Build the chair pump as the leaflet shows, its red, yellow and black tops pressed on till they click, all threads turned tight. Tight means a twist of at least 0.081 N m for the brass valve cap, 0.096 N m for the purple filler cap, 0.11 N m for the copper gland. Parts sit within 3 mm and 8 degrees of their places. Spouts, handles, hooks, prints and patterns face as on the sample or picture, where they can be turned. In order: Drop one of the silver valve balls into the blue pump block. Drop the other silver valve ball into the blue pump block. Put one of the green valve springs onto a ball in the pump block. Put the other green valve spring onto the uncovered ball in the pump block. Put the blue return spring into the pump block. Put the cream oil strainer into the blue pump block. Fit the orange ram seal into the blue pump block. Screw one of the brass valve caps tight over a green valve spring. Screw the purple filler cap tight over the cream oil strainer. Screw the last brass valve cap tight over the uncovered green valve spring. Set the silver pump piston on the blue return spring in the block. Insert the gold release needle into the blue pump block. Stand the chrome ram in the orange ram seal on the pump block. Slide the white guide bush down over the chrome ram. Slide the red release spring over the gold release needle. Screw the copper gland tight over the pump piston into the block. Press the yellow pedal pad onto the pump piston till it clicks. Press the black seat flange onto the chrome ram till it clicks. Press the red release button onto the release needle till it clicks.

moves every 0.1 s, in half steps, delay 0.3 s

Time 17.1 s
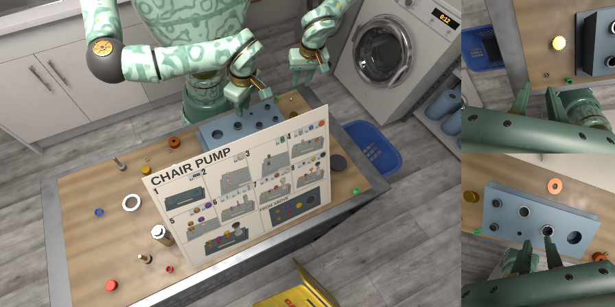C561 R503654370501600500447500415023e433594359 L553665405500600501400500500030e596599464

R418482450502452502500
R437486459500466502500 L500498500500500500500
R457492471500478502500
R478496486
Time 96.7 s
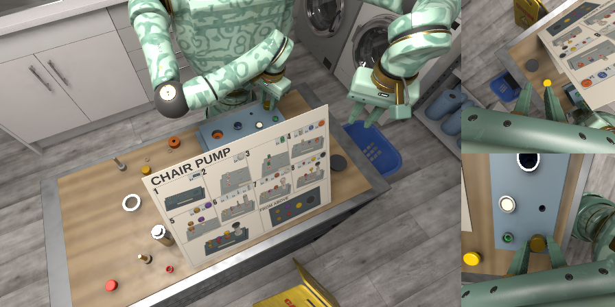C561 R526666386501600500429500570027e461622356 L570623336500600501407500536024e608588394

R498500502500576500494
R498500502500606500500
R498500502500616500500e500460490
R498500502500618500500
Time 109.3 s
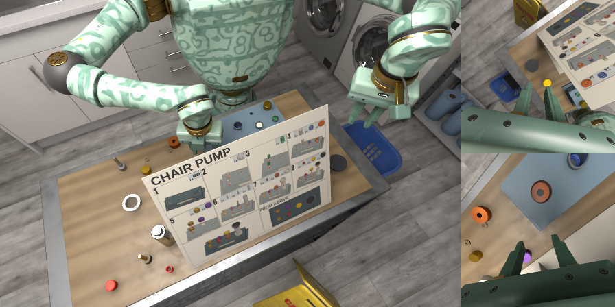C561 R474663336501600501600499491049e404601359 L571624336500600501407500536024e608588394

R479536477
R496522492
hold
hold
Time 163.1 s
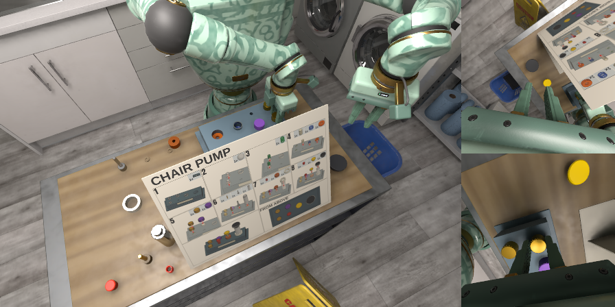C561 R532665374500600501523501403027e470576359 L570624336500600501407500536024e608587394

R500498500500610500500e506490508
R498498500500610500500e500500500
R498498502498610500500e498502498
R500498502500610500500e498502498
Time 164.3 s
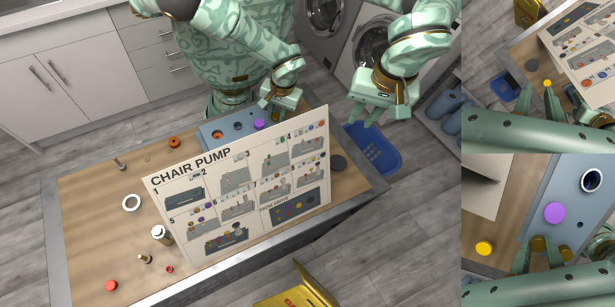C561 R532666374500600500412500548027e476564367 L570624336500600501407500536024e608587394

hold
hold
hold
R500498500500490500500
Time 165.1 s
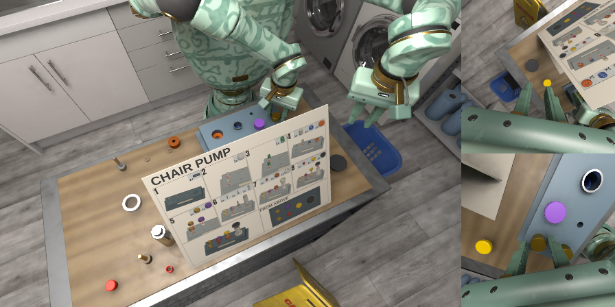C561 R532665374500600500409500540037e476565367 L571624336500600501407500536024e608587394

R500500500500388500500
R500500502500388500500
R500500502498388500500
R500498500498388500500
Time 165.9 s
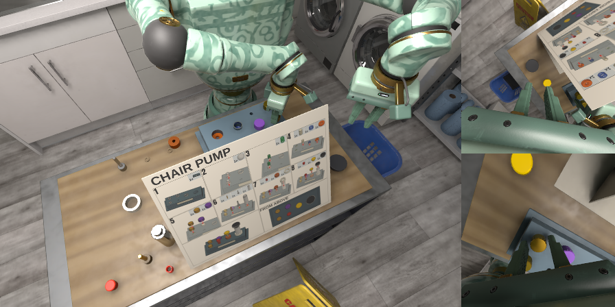C561 R532665374500600500471500404037e467583356 L570624336500600501407500536024e608587394

R500500502498388502500
R500500502498390500500
R498500500500388500500
R498500500500388500500
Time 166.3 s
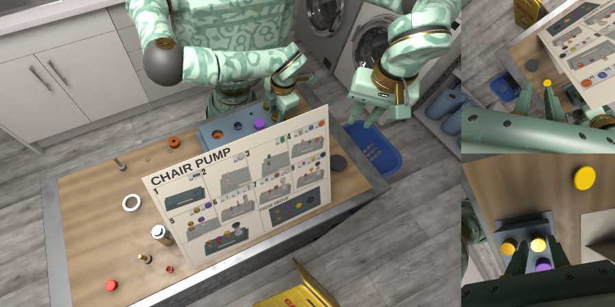C561 R532665374500600501554501416037e464592354 L570624336500600501407500536024e608587394

R500500500500388500500
R500500502500388500500
R500498502498390500500
R500498500498388500500
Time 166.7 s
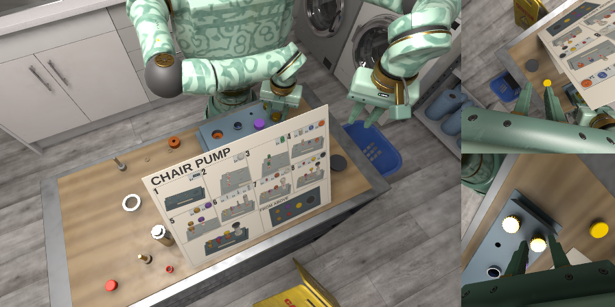C561 R532665374500600500599500487037e463600353 L570624336500600501407500536024e608587394

R500500500500386500500
R498500502500388500500e496544506
R498500502500390500500
R500500500500388500500
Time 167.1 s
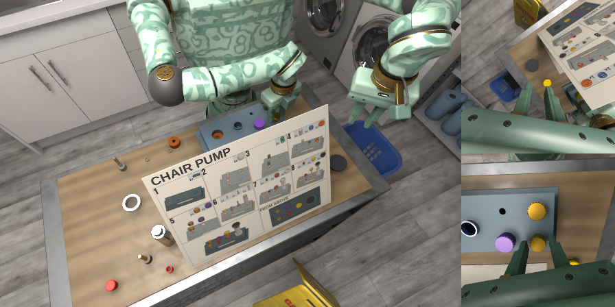C561 R532665374500600500574500567037e462608354 L570624336500600501407500536024e608587394

R500500500500388500500
R500500502498392500500
R500500502498418500500e504530510
R500498502500448500485
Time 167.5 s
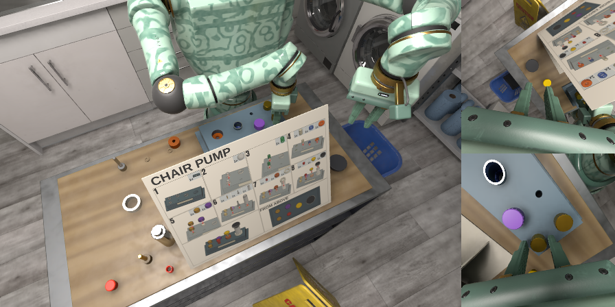C561 R532665374501600501498500600037e462616355 L570624336500600501407500536024e608587394

R500498500500476500500
hold
R500500500
R500500500500510500500
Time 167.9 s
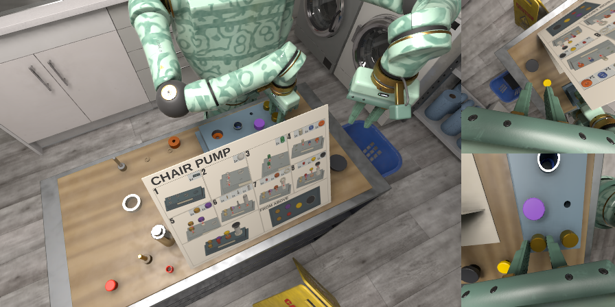C561 R532665374501600500447500585027e462622357 L570624336500600501407500536024e608587394

R500500500500550500500
R500500500500592500500
R500500500500612500500
R500500502500616500500e500466492
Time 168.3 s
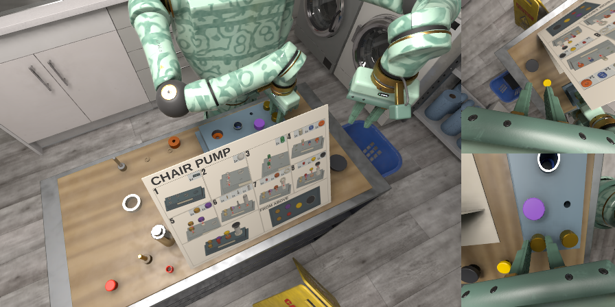C561 R532665374501600500453500588027e462622357 L570623336500600501407500536024e608587394

R500500502500616500500
R500500502500614500500
R500500502500614500500
R500500502500616500500
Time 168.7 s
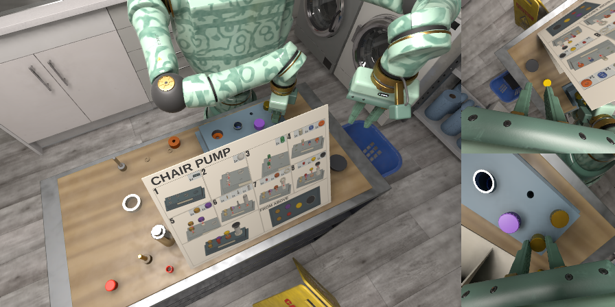C561 R532665374501600500545500589027e462613354 L570624336500600501407500536024e608587394

R500500502500616500500
R500500502500614500500e502470498
R500500502500614498500
R500500502500616498500
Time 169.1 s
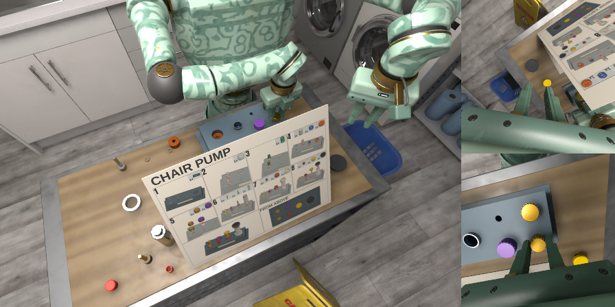C561 R532665374500600500595500532027e462606353 L570624336500600501407500536024e608587394

R500500502500618500500
R500500502500614500500
R500500502500616498500
R500500502500614498500
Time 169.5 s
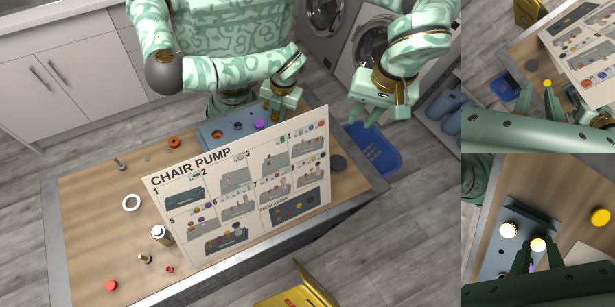C561 R532665374500600500585500447027e463598353 L570624336500600501407500536024e608587394

R500500502500614500500
R500500502500614500500
R500500502500616500500
R500500502500616500500
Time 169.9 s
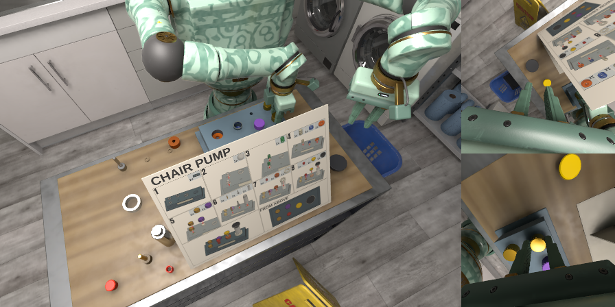C561 R532665374500600500512500401027e465589355 L570624336500600501407500536024e608587394

R500500502500614500500
R500500502500614500500
R500500502500616498500
R500500502500616500500
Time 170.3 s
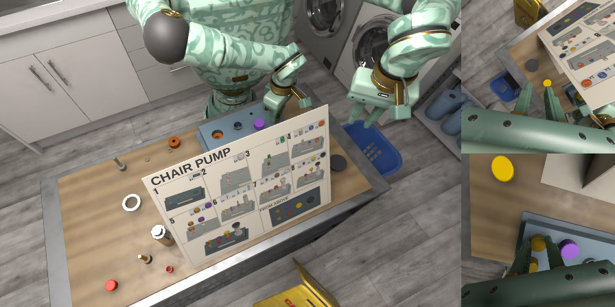C561 R532665374500600500430500428027e468580357 L570624336500600501407500536024e608587394

R500500502500614500500
R500500502500606498500
R500500502500564500500
R500500502500522500500
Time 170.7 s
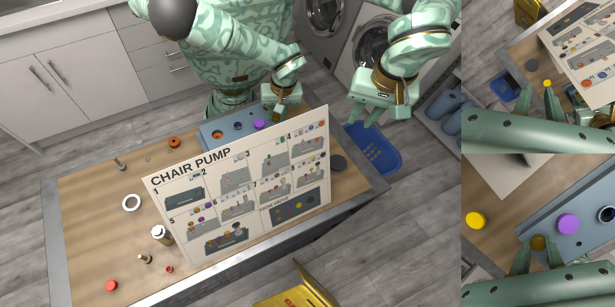C561 R532665374500600500400500509027e472570363 L570624336500600501407500536024e608587394

hold
hold
R500500502500498500510
hold
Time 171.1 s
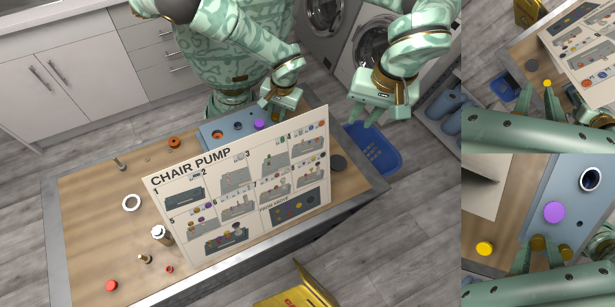C561 R532666374500600500412500548027e475565367 L570624336500600501407500536024e608587394

hold
R500498500
R500498500498492500500
R500498500500452500500
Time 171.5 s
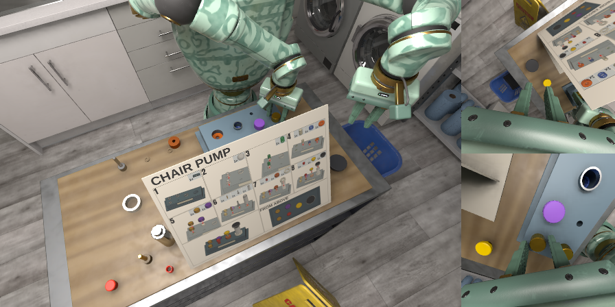C561 R532666374500600501412500548037e476565367 L570624336500600501407500536024e608587394

R500500502500408500500
R500502500500390500500
R500500500500388500500
R500498500500388500500
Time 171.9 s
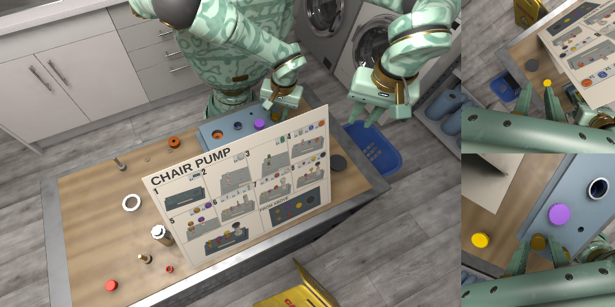C561 R532665374500600500403500523037e475567365 L571623336500600500407500536024e608587394

R498500500500388500500
R498500502500388500500
R500500502498388500500
R500500502498390500500
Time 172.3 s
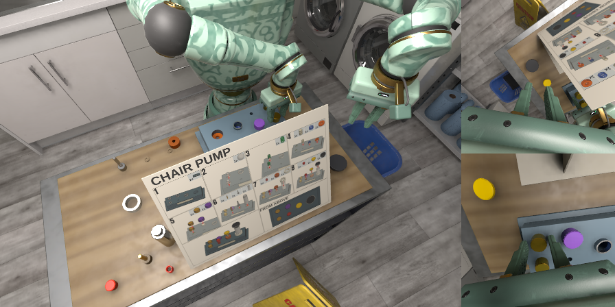C561 R532665374500600500419501441037e469577359 L570623336500600501407500536024e608587394

R500500502500388502500
R500500502500386502500
R500500500500388500500
R500500500500388500500
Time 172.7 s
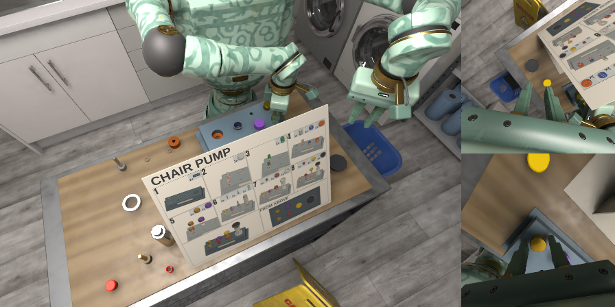C561 R532665374501600500492500400037e466586355 L570623336500600501407500536024e608587394

R498500500498388500500
R498500502498388500500
R500500502500388500500
R500498500500388500500
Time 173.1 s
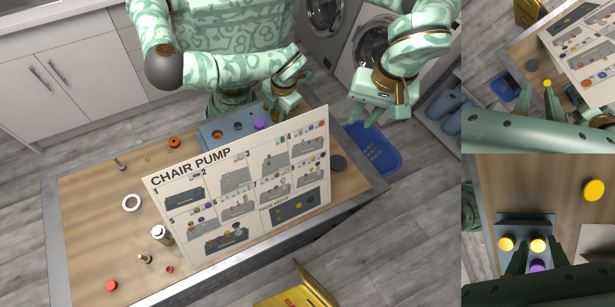C561 R532665374500600500571500429037e464595354 L570624336500600501407500536024e608587394

R498498500500388500500
R498500502498386500500
R500500502498388500500
R500500502500390500500
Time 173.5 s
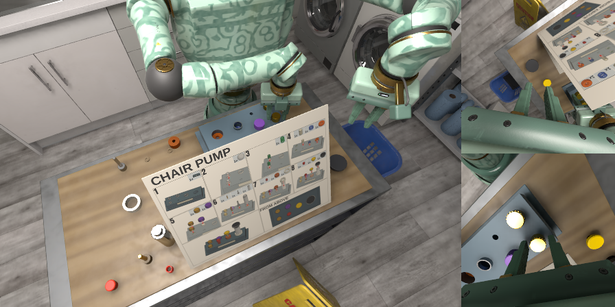C561 R532665374501600501600499508037e462603353 L570624336500600501407500536024e608587394

R500500500500390500500
R500500500498386500500e500540508
R500500500498388500500
R500500502500388502500
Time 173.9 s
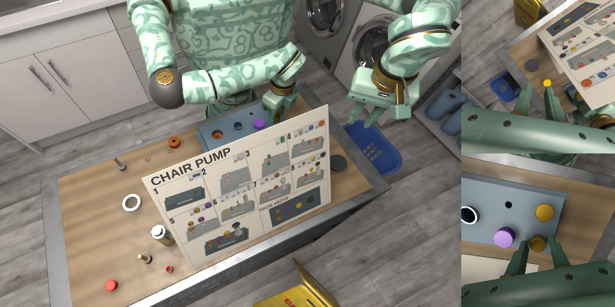C561 R532665374501600500559499581037e462610354 L570624336500600501407500536024e608587394

R500500502500394502500e502536512
R500500502500420500500
R500500500500450500485
R500498500500476500500
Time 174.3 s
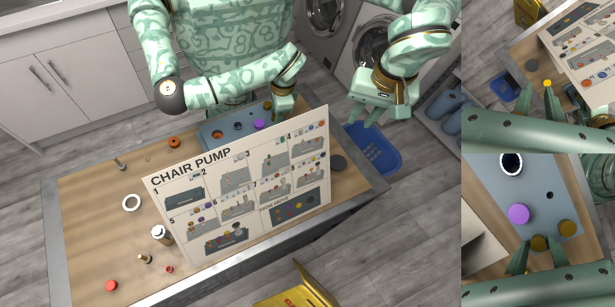C561 R532665374500600500477500597037e462618356 L570624336500600501407500536024e608587394

hold
hold
R500498500498508500500
R500498500500548500500
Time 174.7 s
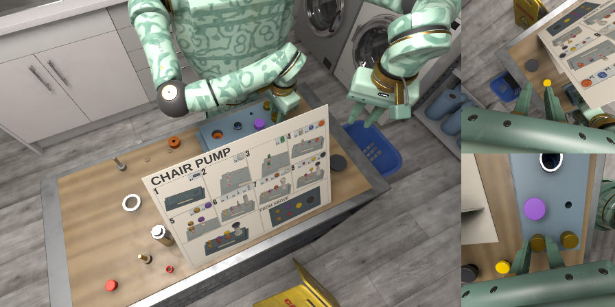C561 R532665374501600500446500584027e462623357 L570624336500600501407500536024e608587394

R500498500500594500500
R498498500500612500500e498466488
R498498502500614500500
R498498502500614500500
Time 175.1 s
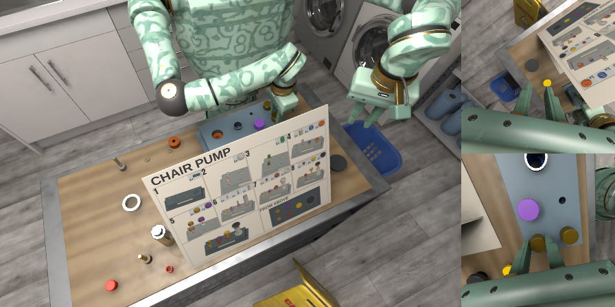C561 R532665374501600500470500595027e462621357 L570623336500600501407500536024e608587394

R500498502500614500500
R500498502500616500500
R500498502500616500500e502466496
R500498502500614500500
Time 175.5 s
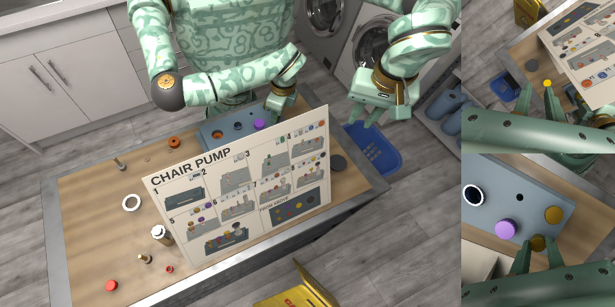C561 R532666374500600500554499584027e462613354 L570624336500600501407500536024e608587394

R500498502500616498500
R500498502500616498500
R500498502500614500500
R500498502500614500500
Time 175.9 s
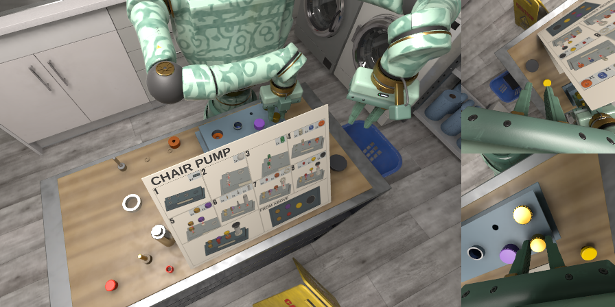C561 R532666374500600500599500510027e462605353 L570624336500600501407500536024e608587394

R500498502500616498500
R502498502500614498500
R502498502500614500500
R502498502500614500500
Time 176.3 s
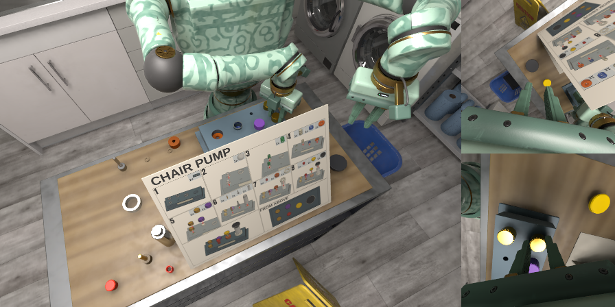C561 R532666374500600500571500429027e464596353 L570624336500600501407500536024e608587394

R502498502500616498500
R502498502500616498500
R502498502500614500500
R502498502500614500500
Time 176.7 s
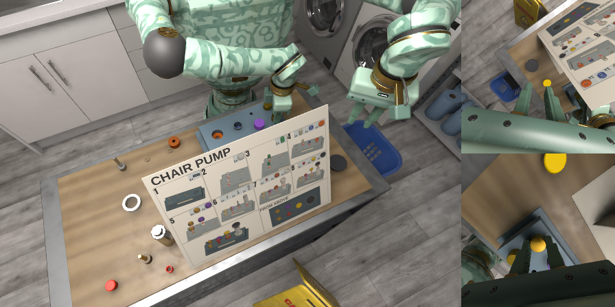C561 R532666374500600500490500401027e466587355 L570624336500600501407500536024e608587394

R502498502500614498500
R502498502500616498500
R500498502500616500500
R500498502500614498500
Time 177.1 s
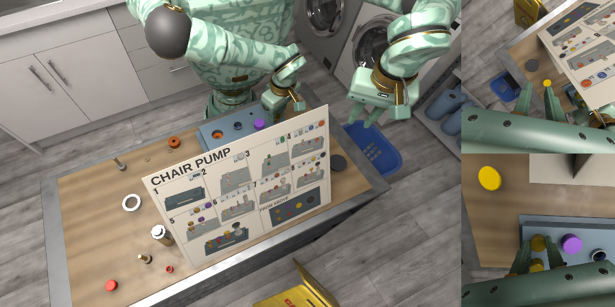C561 R532666374500600500417500445027e469578359 L570624336500600501407500536024e608587394

R500498500500606498500
R500498500500566500500
hold
hold
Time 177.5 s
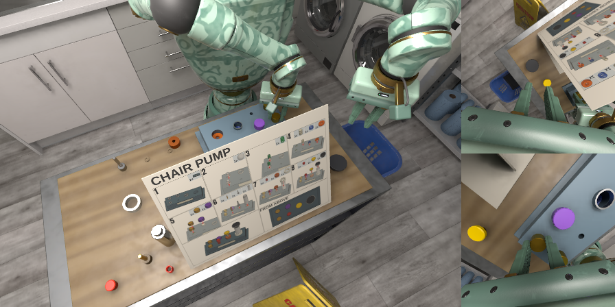C561 R532666374500600500404500529027e474568364 L570624336500600501407500536024e608587394

R500498500498500500500
hold
hold
R500498500500500500510
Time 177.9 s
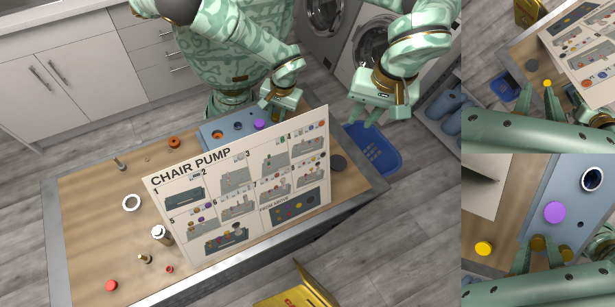C561 R532666374500600501412500547027e476566366 L570624336500600501407500536024e608587394

hold
R500498502500492500500
R500498502500452500500
R500500502500408500500
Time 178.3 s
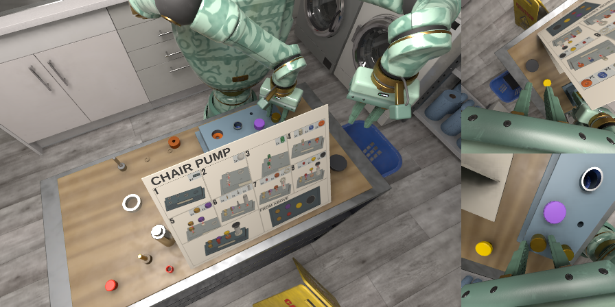C561 R532666374500600500412500547037e476566367 L570623336500600501407500536024e608587394

R498502500500390500500
R498500500500390500500
R500498500500388500500
R500500502498388500500
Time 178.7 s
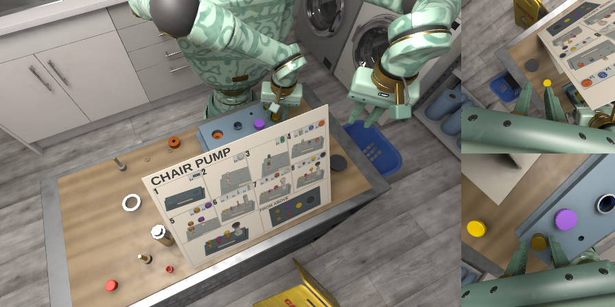C561 R532666374500600500400500502037e473570363 L570624336500600501407500536024e608587394

R500500502498388500500
R500500502500386500500
R500500502500388500500
R498500500500390500500
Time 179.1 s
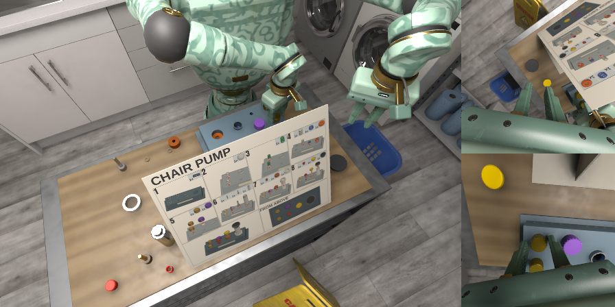C561 R532666374500600500433500425037e468579358 L570624336500600501407500536024e608587394

R500500502500388502500
R500500500498388500500
R500500500498388500500
R498500502498388500500
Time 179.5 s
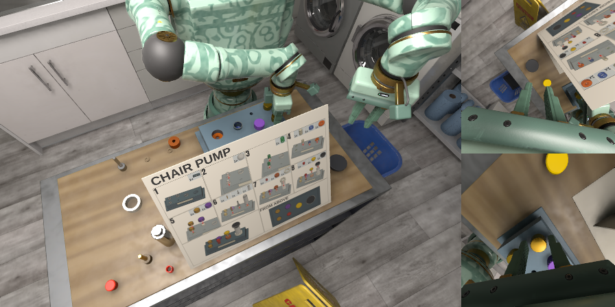C561 R532666374501600501514501401037e465589355 L570624336500600501407500536024e608587394

R498498502500388500500
R500498500500388500500
R500500500498388500500
R500500502498388500500
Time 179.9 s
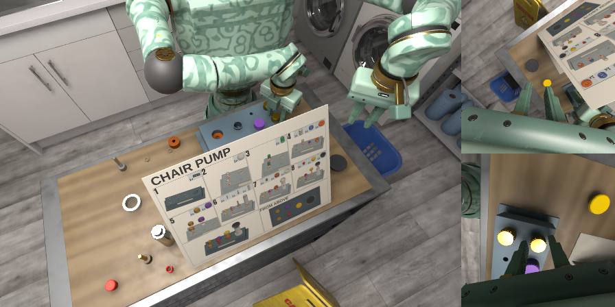C561 R532666374501600500584500446037e463597353 L570624336500600501407500536024e608587394

R500500502500388502500
R498500500500390502500
R498500502500388500500e496542506
R500498502500386500500
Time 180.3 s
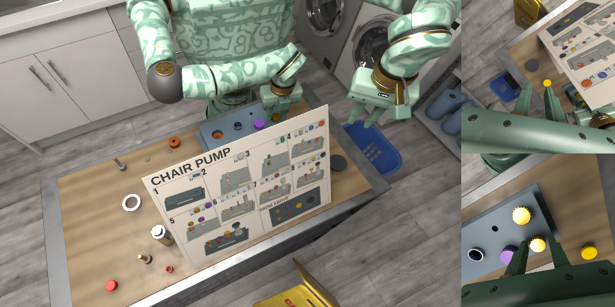C561 R532666374501600500596499529037e462605353 L570624336500600501407500536024e608587394

R500500500498388500500
R500500500498388500500
R500500500500388500500
R500500502500394500500e500540510
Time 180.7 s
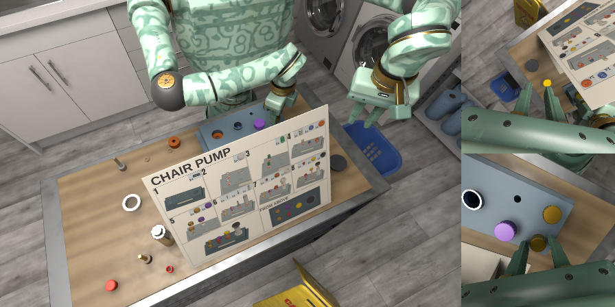C561 R532665374500600500539500592037e462613354 L570623336500600501407500536024e608587394

R500500502500420500500
R500498502500448500485
R500498500500476500500
R500500502500494500500
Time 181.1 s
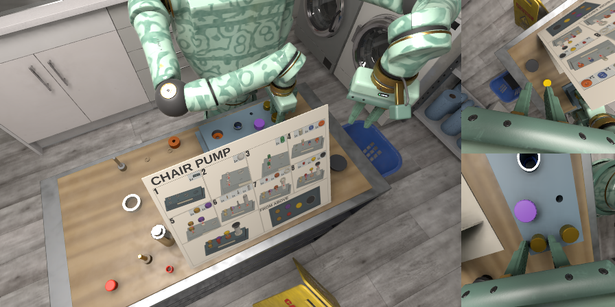C561 R532666374501600500461500592037e462621356 L570624336500600501407500536024e608587394

R500500500
R500500500500508500500
R500500500500550500500
R500500500500594500500
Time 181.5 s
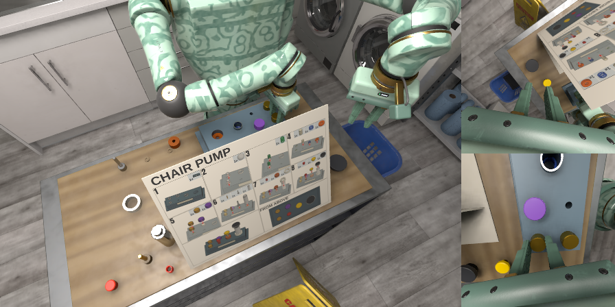C561 R532666374501600500446500584026e462623357 L570623336500600501407500536024e608587394

R500500500500612500500e498468490
R498500502500614500500
R498500502500614500500
R500500502500614500500
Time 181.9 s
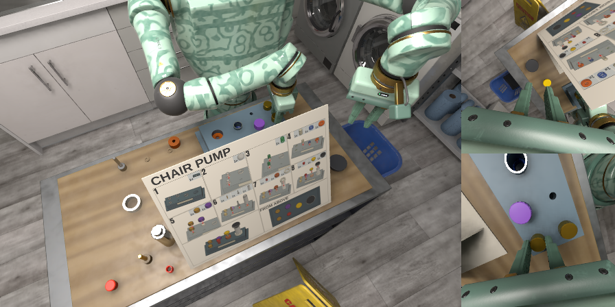C561 R532666374501600500492500600026e462619356 L570623336500600501407500536024e608587394

R500500502500614500500
R500500502500616500500
R500500502500616500500e502470498
R500500502500616500500
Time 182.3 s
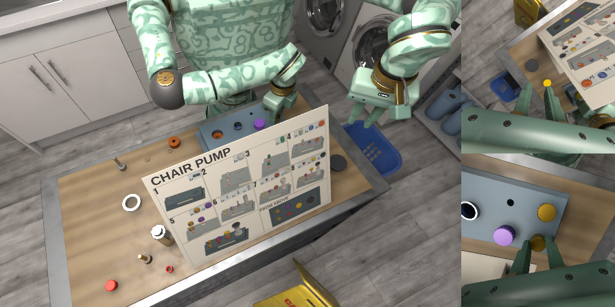C561 R532666374501600500571499570026e462611354 L570624336500600501407500536024e608587394

R500500502500616498500
R500500502500614498500
R500500502500614500500
R500500502500616498500
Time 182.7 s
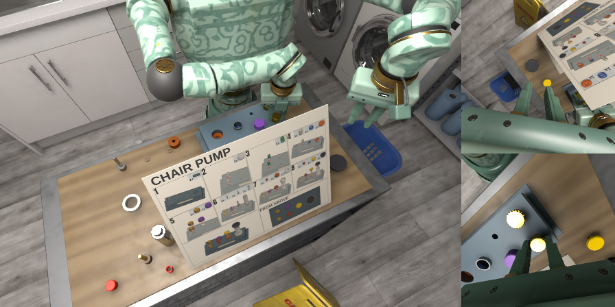C561 R532666374500600500599500488026e463603353 L570624336500600501407500536024e608587394

R502500502500614498500
R502500502500614500500
R502500502500616500500
R502500502500614498500
